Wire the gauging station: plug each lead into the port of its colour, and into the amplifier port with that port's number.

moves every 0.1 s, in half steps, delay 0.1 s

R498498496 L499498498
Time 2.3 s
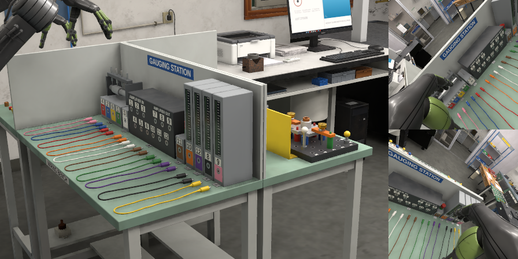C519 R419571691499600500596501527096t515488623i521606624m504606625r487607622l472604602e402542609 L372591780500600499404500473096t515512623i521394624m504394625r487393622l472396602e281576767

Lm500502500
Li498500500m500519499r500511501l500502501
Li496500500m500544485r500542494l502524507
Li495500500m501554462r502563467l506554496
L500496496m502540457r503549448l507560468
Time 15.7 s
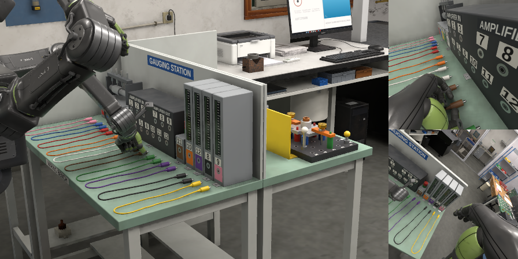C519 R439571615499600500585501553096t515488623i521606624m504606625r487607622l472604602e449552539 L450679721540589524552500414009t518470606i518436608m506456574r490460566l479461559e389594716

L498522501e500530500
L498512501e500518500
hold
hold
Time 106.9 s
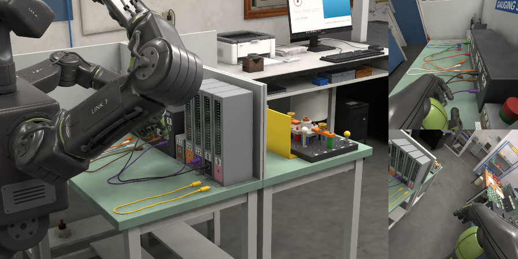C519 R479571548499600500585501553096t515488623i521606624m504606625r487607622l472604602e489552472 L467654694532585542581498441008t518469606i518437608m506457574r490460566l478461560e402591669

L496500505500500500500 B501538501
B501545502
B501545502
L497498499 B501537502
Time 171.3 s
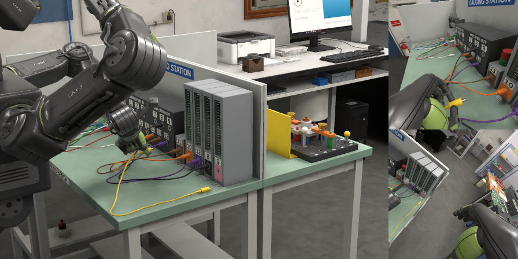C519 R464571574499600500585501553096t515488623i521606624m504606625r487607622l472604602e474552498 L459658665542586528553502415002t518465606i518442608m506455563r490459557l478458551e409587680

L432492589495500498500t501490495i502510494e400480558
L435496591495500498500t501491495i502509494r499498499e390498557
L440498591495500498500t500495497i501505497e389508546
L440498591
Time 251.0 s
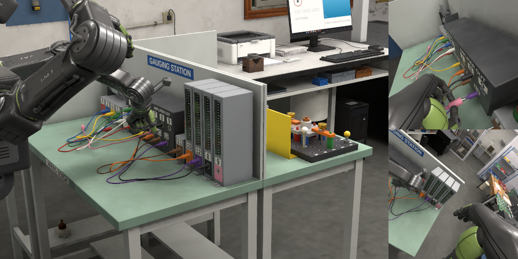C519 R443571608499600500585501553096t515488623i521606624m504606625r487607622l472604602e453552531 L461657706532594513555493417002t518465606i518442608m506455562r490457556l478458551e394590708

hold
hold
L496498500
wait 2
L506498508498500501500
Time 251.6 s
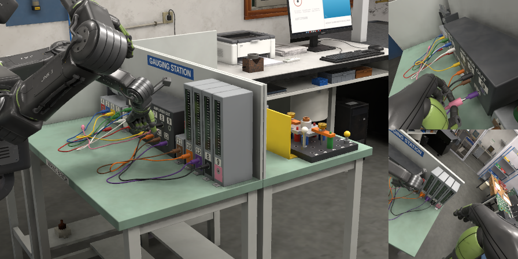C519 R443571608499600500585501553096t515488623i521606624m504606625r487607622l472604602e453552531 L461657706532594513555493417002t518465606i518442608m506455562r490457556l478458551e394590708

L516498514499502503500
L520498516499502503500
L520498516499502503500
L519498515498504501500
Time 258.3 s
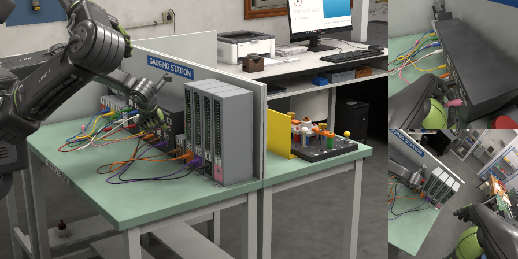C519 R442570608499600500585501553096t515488623i521606624m504606625r487607622l472604602e453552531 L471657713549586516554485417001t514464605i518441607m506455563r490458556l478458551e394593708

L515494508523500513500
L513496507518500508500
L511496508512500505500
L511496508499502498500
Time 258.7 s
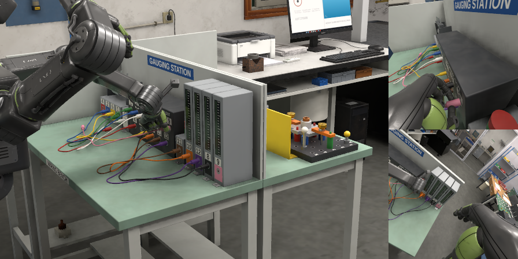C519 R442571607499600500585501553096t515488623i521606624m504606625r487607622l472604602e453552531 L472657714541587529554502416000t514464605i518441608m506455563r490457556l478458551e399593702

L511496508489502492500
L509496509485500490500
L509496509487500493500
L511496508493502495500
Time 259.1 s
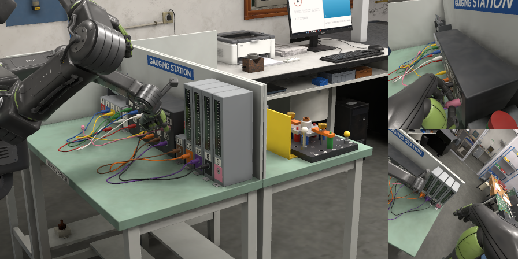C519 R442571607499600500585501553096t515488623i521606624m504606625r487607622l472604602e453552531 L472657714544586525554497416001t514464605i518441608m506455563r490457556l478458551e398593704

hold
hold
L505496504500500500500t505486493i503514492
L499498503t502495498i501505498
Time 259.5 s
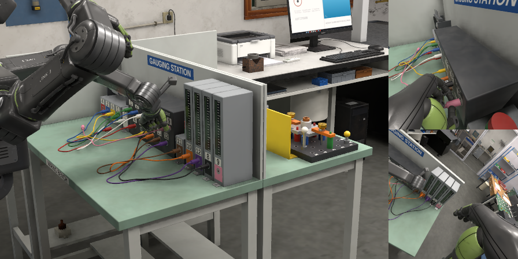C519 R442571607499600500585501553096t515488623i521606624m504606625r487607622l472604602e453552531 L472657714545586522554494416001t514464605i518441608m506455563r490457556l478458551e397593705

L497498504t500501500i500499500
L496496502500500500500t500503500i500497500
L486484494500498500500t500504500i500495500
L469472489500494500500
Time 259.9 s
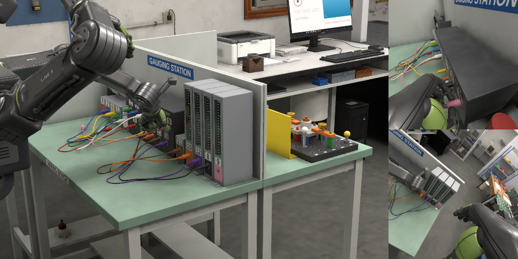C519 R443571608499600500585501553096t515488623i521606624m504606625r487607622l472604602e453552531 L472657714545586523554494416004t514466605i518440608m506455563r490457556l478458551e397592705

L446470506500488500500t501502500m500501502r500501502l500501501
L428478532498480501500t502501501i499499500m500501506r500502504l500502504
L423490555499478503500t503501501r501503505l501503504
L421500569501476502500t502501501m500500506r500501506l501501505
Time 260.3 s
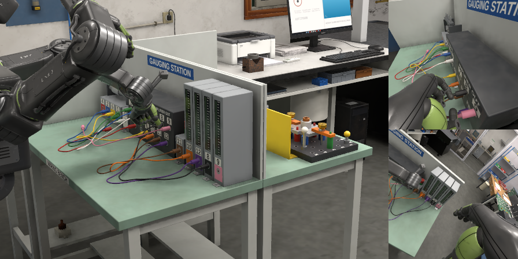C519 R443571608499600500585501553096t515488623i521606624m504606625r487607622l472604602e453552531 L462652716543586527561494421008t515469605i518436608m506456565r490458558l478459552e391588711

L422506571501476502500m500500506
L422508574501478502500t501501500r500499503l501500503
L425510572501478502500r500500502l500500502
L422512571501476502500m500500501r500500502l500500502
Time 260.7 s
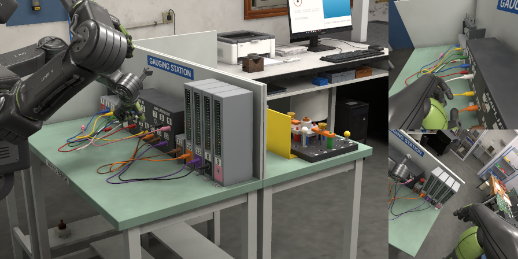C519 R443571608499600500585501553096t515488623i521606624m504606625r487607622l472604602e453552531 L448653729537587533573495431009t517470606i518436608m506457572r490459563l478461557e380588720

L422512571501478502500
L423512573501478502500r500501501
L425512572501476502500
L422514571501476502500
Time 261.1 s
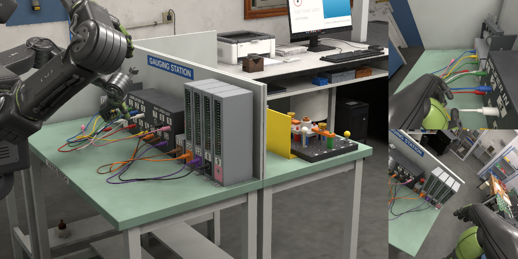C519 R443571608499600500585501553096t515488623i521606624m504606625r487607622l472604602e453552531 L431655745530587540583497444010t517471606i518436608m506457574r490459565l478461559e368590727

L424512570501478502500e452500517
L424512570501478502500
L425514572500478500500
L426520569501478502500
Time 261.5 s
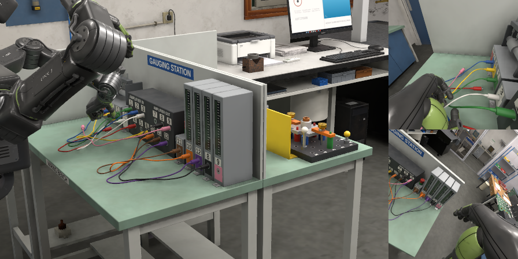C519 R443571608499600500585501553096t515488623i521606624m504606625r487607622l472604602e453552531 L412659764521587545592498461010t517471606i518436608m506457574r490460566l478461559e357591731

L428526568503478501500
L429532567503476501500
L429536567501476502500
L434534563501478502500
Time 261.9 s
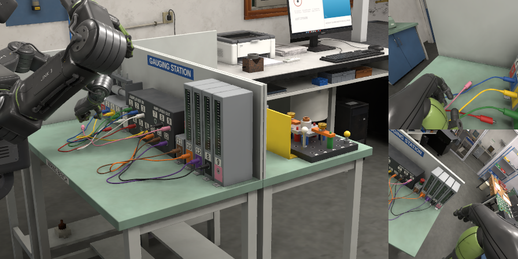C519 R442571608499600500585501553096t515488623i521606624m504606625r487607622l472604602e453552531 L396665779512587548598499478010t517471606i518436608m506457574r490460566l478461559e350595733

L443528551501484502500
L460518535502488499500
L478508519
L495500503500498500500
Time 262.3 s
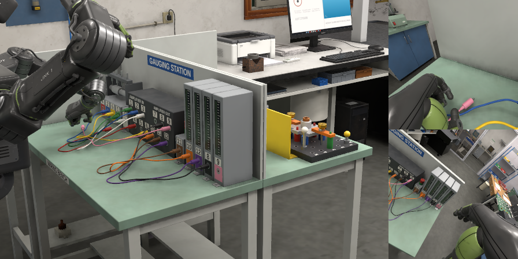C519 R443571608499600500585501553096t515488623i521606624m504606625r487607622l472604602e453552531 L385672790505587549599500490010t517471606i518436608m506457574r490460566l478461559e348599733

hold
hold
hold
hold
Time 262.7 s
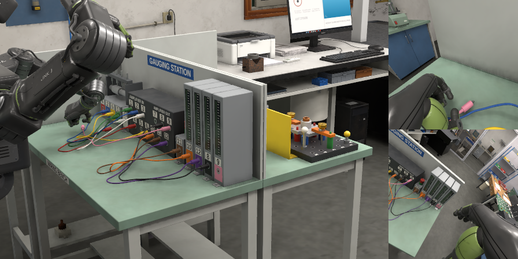C519 R442571608499600500585501553096t515488623i521606624m504606625r487607622l472604602e453552531 L384673792504587550600500492010t517471606i518436608m506457574r490460566l478461559e348599733

hold
L502496495
hold
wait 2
L486494516
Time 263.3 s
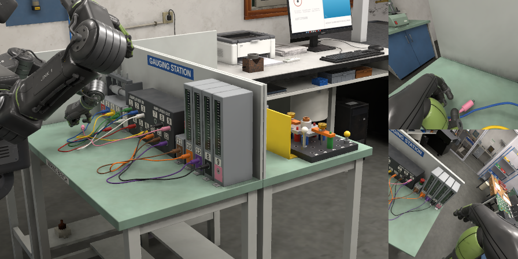C519 R442571608499600500585501553096t515488623i521606624m504606625r487607622l472604602e453552531 L384673791504587550600500492010t517471606i518436608m506457574r490460566l478461559e348599733

L476492531501500497500
L478504530
L491518521501500497500
L502524512501500497500
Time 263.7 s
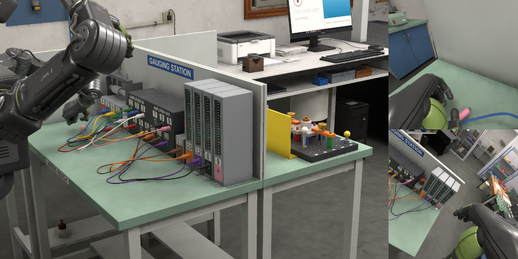C519 R442571608499600500585501553096t515488623i521606624m504606625r487607622l472604602e453552531 L380673796505587550600498492010t517471606i518436608m506457574r490460566l478461559e346600733

L510522506
L516518500501500497500
L519514497
L514514497
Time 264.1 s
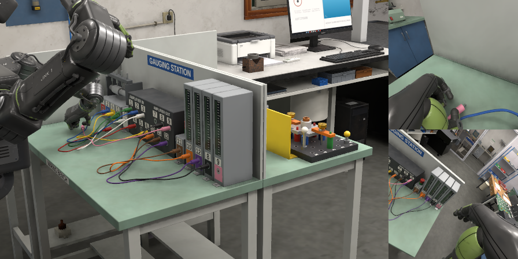C519 R443571608499600500585501553096t515488623i521606624m504606625r487607622l472604602e453552531 L382678798507586550600497492010t517471606i518436608m506457574r490460566l478461559e350603732

L508516498
L504510498
hold
hold
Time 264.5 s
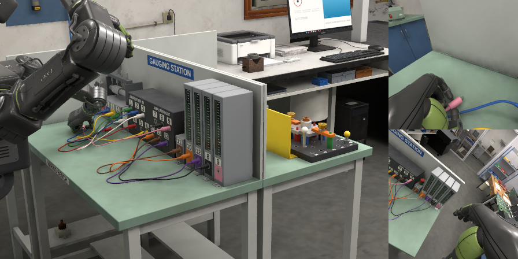C519 R443571608499600500585501553096t515488623i521606624m504606625r487607622l472604602e453552531 L385682798507586550600496492010t518471606i518436608m506457574r490460566l478461559e354606731

Lt500495501i501505500
hold
Li501505500
Lt499498500i500505500
Lt499500498i500503498
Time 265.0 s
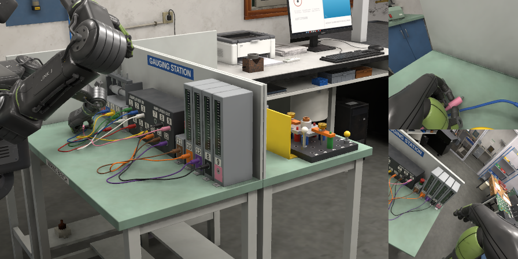C519 R443571608499600500585501553096t515488623i521606624m504606625r487607622l472604602e453552531 L385682798507586550600496492004t519467607i518440608m506457574r490460566l478461559e354606731

Lt500494496i502508495m500500498r500499498l501500498
Lt501488493i503513492m500500497r500500497
Lt501487494m500500497r500500497l501500497
Lm500500497r500500497
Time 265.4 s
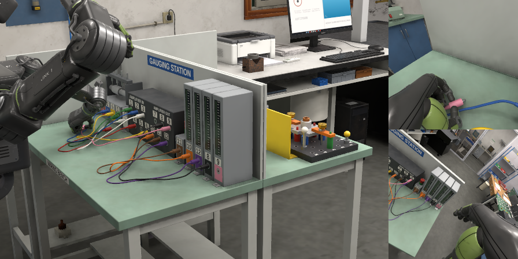C519 R442571608499600500585501553096t515488623i521606624m504606625r487607622l472604602e453552531 L385682798507586550600496492002t518466606i520442607m506457572r490460564l479461558e354606731

Li498512493m500500497r500500497l501500498
L499496498t501487493m500500497r500500497l500500498
L499492498i498513493m500500497r500500497l500500498
L498484496
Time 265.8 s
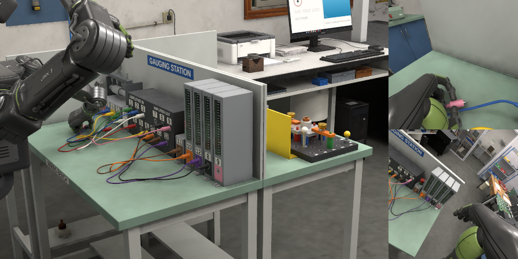C519 R442571608499600500585501553096t515488623i521606624m504606625r487607622l472604602e453552531 L385682798507586550600496492002t518466607i523443608m506456568r490460561l479461555e354606731

L495476496t501486493m500500497r500499497l500499498
L495468496
L495464496
L493468495t501490495i502511494m500499498r499499499l500499499
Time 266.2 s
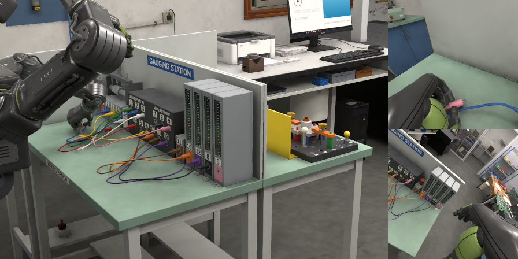C519 R442571608499600500585501553096t515488623i521606624m504606625r487607622l472604602e453552531 L384677798507586550600496492002t517466607i518442609m507456565r490459557l479460553e351603732

L494478497t501494497i502508496l500499499
Lr500499499l500499499
Lr500498499
Li501507496
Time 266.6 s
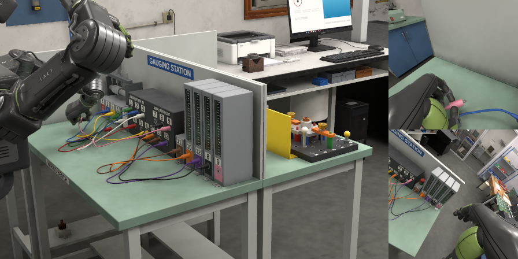C519 R442571608499600500585501553096t515488623i521606624m504606625r487607622l472604602e453552531 L383673798507586550600496492002t518466607i519443609m507455563r490458556l478459551e349601733

L498494492
L491484471500506500500
L483472448500512500500e443466508
L475460427500518500500t500492496i501508495
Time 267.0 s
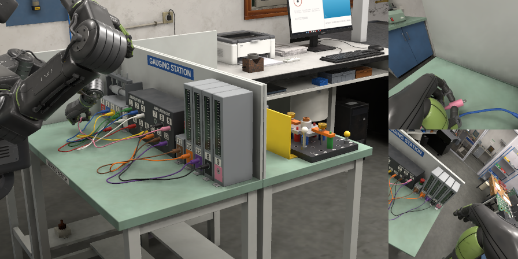C519 R443571608499600500585501553096t515488623i521606624m504606625r487607622l472604602e453552531 L383673797507586550600497492002t518466607i519443609m507455563r490457556l478458551e346599733

L472454413498522501500t501490495i502509494
L474456405499524503500t501489494i502511493
L482462403501524502500t501488494i502512493
L496474400500524500500t501486493i502513492
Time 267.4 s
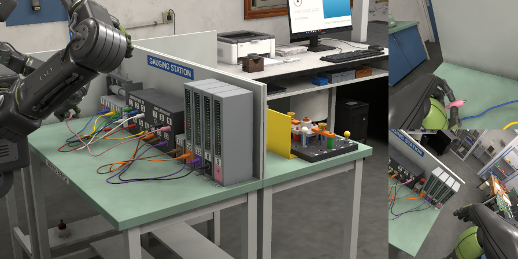C519 R442571608499600500585501553096t515488623i521606624m504606625r487607622l472604602e453552531 L378664780514586548597497477002t518466607i519443609m507455563r490457556l478458551e328593734

L510486395498524501500t501485492i502514491
L516494394499524503500
L518496393499524503500
L519496395501524502500e531494504
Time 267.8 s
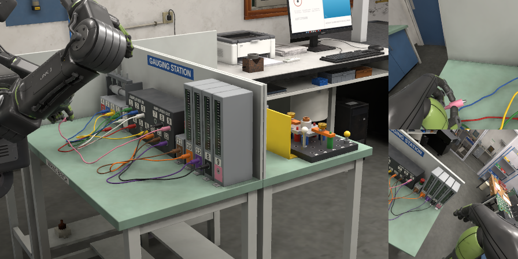C519 R442571608499600500585501553096t515488623i521606624m504606625r487607622l472604602e453552531 L378659756523586545591498458002t517466607i520443609m507455563r490457556l478458551e322593733

L517498400500522500500
L514498420498518501500
L511498440498514501500
L505498468
